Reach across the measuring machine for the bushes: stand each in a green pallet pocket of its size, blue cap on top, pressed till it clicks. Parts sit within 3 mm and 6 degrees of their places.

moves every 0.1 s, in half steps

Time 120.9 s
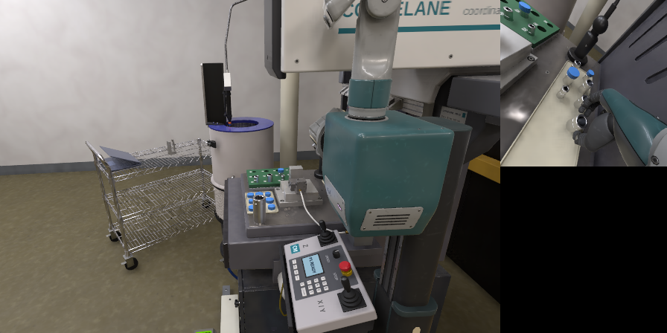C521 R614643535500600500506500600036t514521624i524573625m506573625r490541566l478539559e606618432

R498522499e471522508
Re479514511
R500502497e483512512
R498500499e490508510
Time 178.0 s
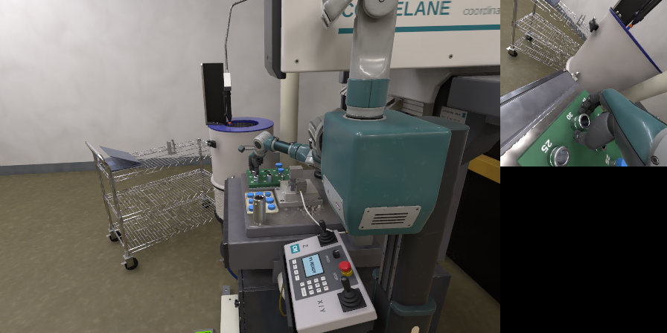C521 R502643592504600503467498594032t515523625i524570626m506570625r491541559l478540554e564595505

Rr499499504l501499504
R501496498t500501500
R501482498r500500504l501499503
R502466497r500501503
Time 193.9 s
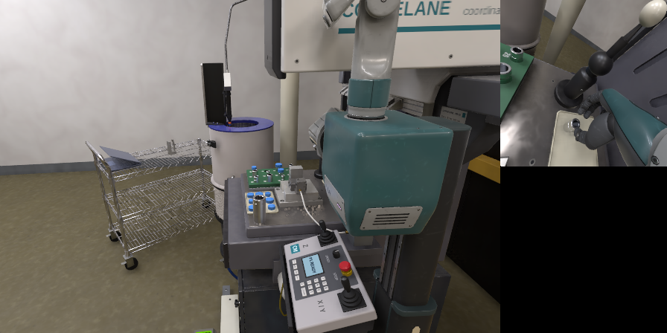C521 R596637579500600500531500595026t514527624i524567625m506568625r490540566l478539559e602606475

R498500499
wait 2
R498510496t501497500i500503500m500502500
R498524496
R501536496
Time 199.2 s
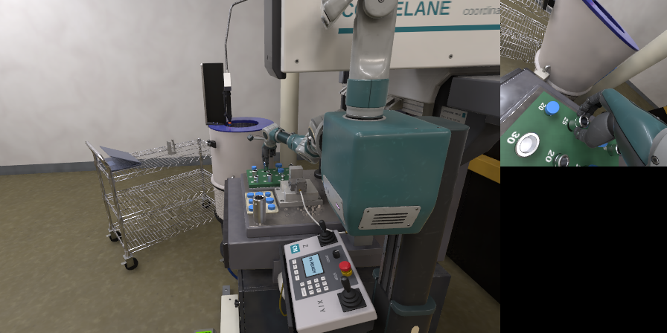C521 R517638610500600500492500600019t516528624i524562626m506562626r490542558l479541553e556587510

Rt501508498r500501499l500501499
hold
hold
Rt500506499i499496499
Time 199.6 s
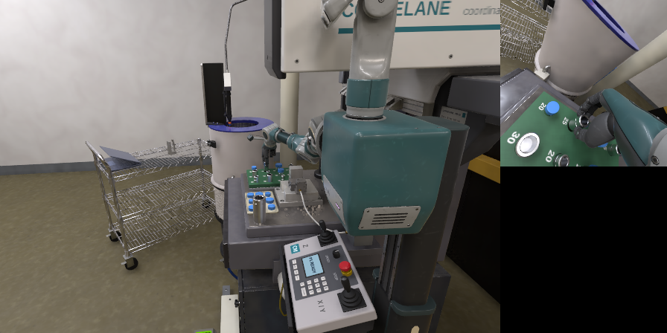C521 R517638610500600500492500600018t516529624i524562626m506562626r490543557l478542552e556587510

Rl500500501
R503496492r500499501e500492503
R505496491i500497499l501499501
Rt500505499m500498499
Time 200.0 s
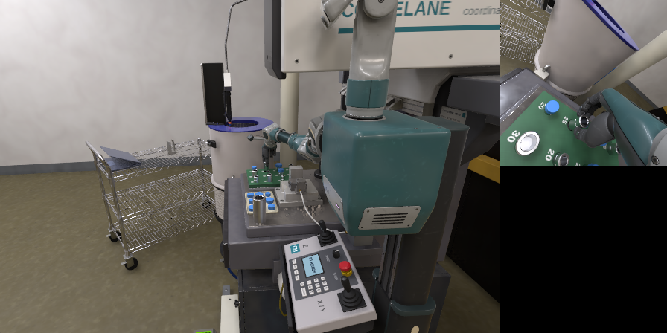C521 R518638610500600500492500600019t516528625i524562626m506562626r490542558l478541553e558586510

Ri500498499r500500501l501499501
Rt500504499
Rr500500502l500500501
R500498497t500506499i499497500m500497499
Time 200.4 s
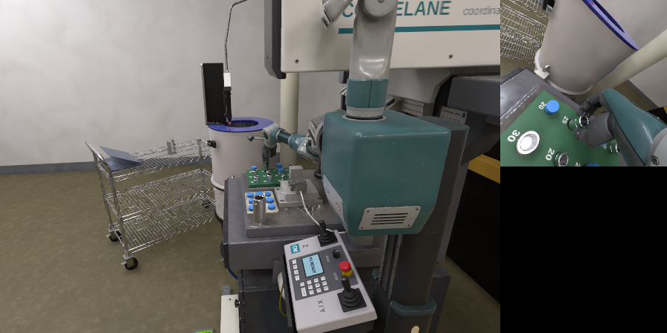C521 R518638610500600500492500600019t515528625i524562625m506562625r490542560l479540554e558586510

R500502497497500498500t500508498r499500500
R500506497i499496499m500496499r500500499l500500499
R501506496t500506499m500497499r500500498
R501508496t500504499i499497499r500500499
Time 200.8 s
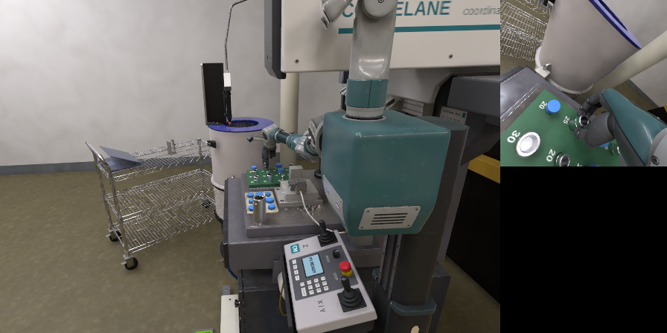C521 R517640610501600498492502600019t515529625i524562626m506563626r490542559l478540553e555585511

R502512494r500500501l501500501
R502516494t501503499i500498500m500498499
R502518494r500499502l500500502
R502514494t501504499
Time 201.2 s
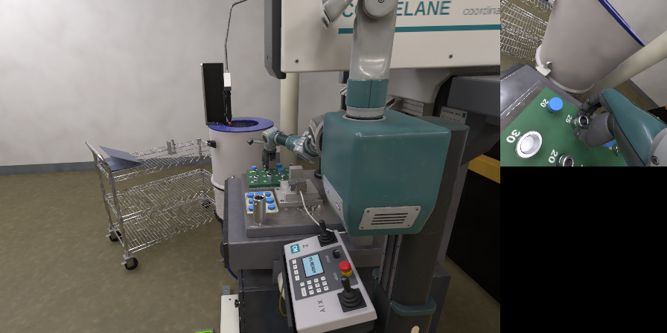C521 R517644610501600498492502600019t516528624i524562626m506562625r490541561l479540555e554586510

R502506494
Rt500504499
Rt500505499i499498499
hold
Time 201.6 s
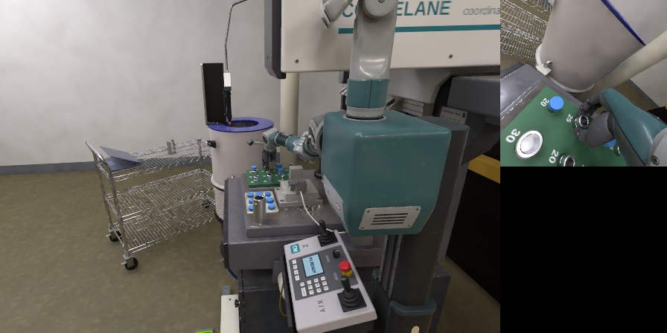C521 R517644610501600498492502600019t516528624i524562626m506562625r490541561l478540555e554586510

Rt500504499
Rt500502500i500499500m500499500
Rt500499500i501500500m500501500
Rt500499500i500501500
Rt500498500i500502500m500502500
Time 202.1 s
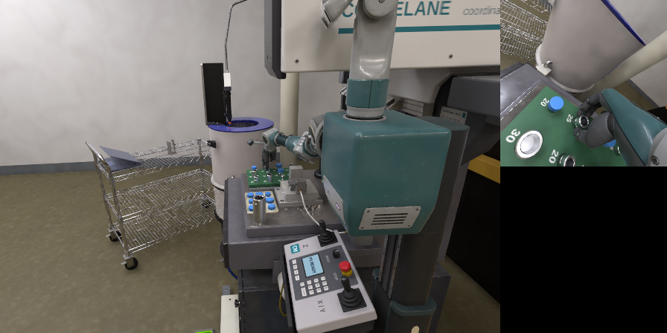C521 R517644610501600498492502600021t515527625i524563626m506563626r490541561l478540555e554586510

Rt500498500i500503500m500503500
Rt500497500i500504500m500504500
Rt500498500i500505500r500500502l500500501
Rt500501500m500502500l500500502
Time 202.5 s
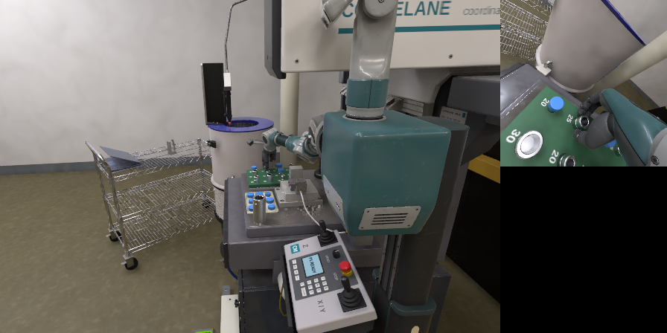C521 R517644610501600498492502600028t515524625i524567626m506567626r490541561l478540555e554586510

Ri500501500r500500502
Rr500500502l500500502
R502484494r500500502
R501468493r500500502
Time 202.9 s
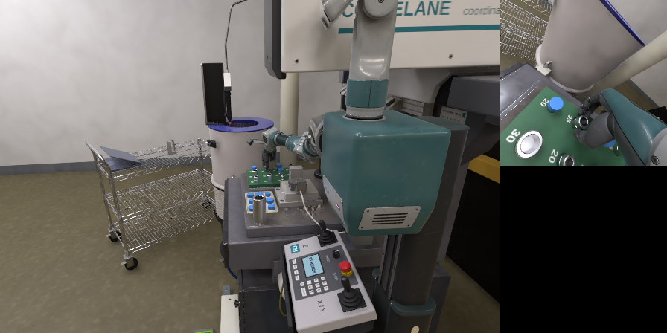C521 R517643610501600498492502600027t515526625i524568626m506568626r490541564l478540558e554586510

R500452484r500500502
R499448469498498499500l501499501
R500458439500488500500
R499472413502476501500
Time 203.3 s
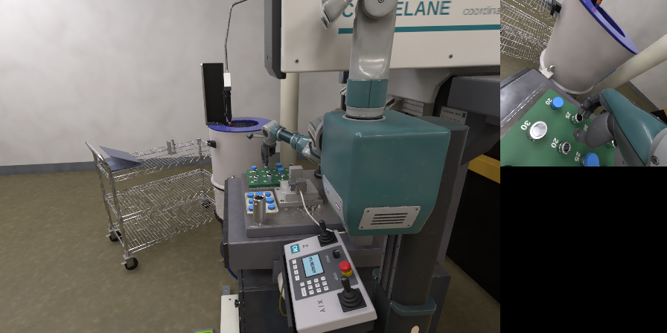C521 R517634602501600499487501599027t515526625i524568626m506568626r490541566l479539559e562588509

R503486393500470503500
R499492385500466503500l500500501e578548449
R498498379499474502500e571542449
R497500378499484502500e559538447
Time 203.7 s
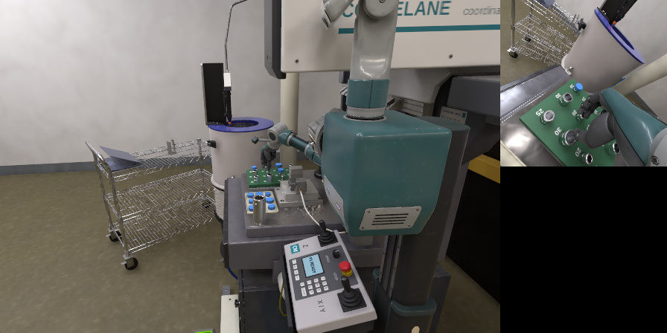C521 R517632580500600501469499595027t515526625i524568626m506568626r490541566l479539560e579599498

R497502378
R494504378
R494512384
R495522392
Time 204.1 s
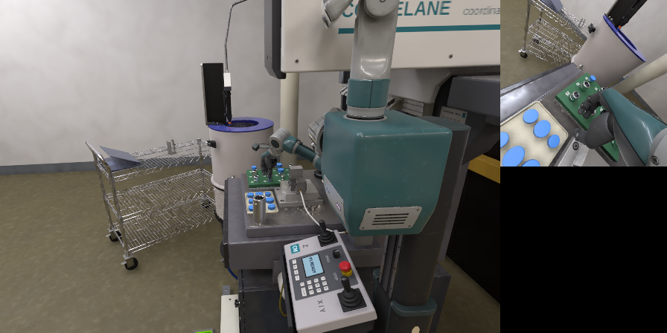C521 R516633557500600501467499595027t515526625i524568626m506568626r490541566l479539560e588607486

R496538421
R497552455e512518471
R496552482
R499544494
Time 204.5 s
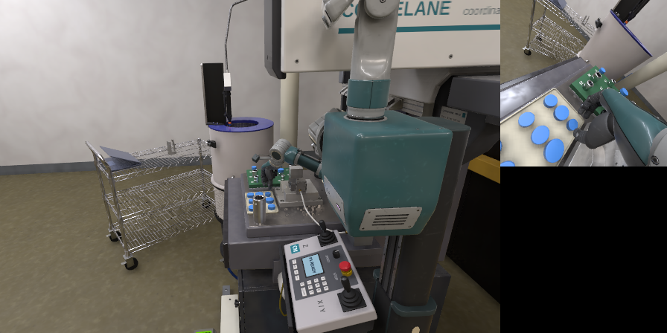C521 R516642549500600500467500595027t515526625i524568626m506568626r490541566l479539560e592611479

R498526496
R500512497
R500504497
hold
